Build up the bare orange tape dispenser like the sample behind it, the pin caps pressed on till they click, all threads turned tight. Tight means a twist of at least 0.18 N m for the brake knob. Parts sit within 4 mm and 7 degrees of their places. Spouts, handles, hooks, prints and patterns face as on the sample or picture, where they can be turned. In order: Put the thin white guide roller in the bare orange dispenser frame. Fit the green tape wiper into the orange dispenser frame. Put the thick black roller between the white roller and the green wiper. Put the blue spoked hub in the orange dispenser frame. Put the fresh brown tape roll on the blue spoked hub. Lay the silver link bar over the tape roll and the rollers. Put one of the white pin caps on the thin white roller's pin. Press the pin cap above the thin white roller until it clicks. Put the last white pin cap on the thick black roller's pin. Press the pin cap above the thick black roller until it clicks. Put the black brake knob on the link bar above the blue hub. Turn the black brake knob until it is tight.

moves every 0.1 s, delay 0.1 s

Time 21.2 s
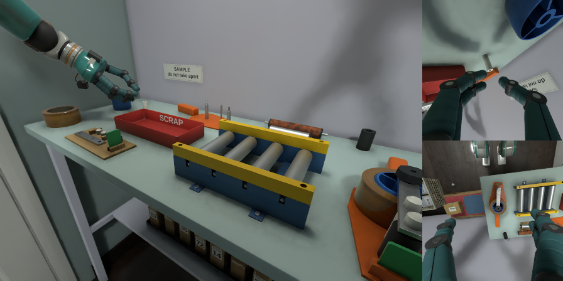C525 R554482285500600500420500560126t500425646i512574647m488574647e609436235 L443530397575562522503464593021t500520646i512481646m488481647e399451321

L507487501499506520500t500501500
L508490502499507524500
L508495503499508525500
L509499503498508526500
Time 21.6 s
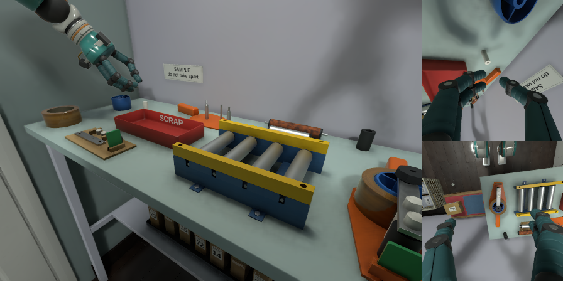C525 R554482285500600500420500560126t500425646i512574647m488574647e609436235 L446524398552584515525469592023t500521646i512480646m488481647e400448321

L509501503497509528500
L509502503496511530500e524517523
L508508504495511529500
L509513504494510526500
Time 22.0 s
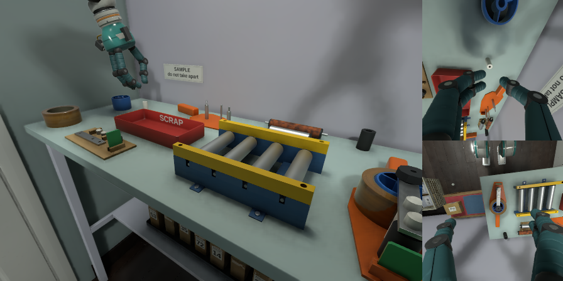C525 R554482285500600500420500560126t500425646i512574647m488574647e609436235 L450526400514599504548489587023t500521646i512480646m488481647e410456330

L505518502496506517500
L502516501499503507500
L499511500500501502500
L499507500
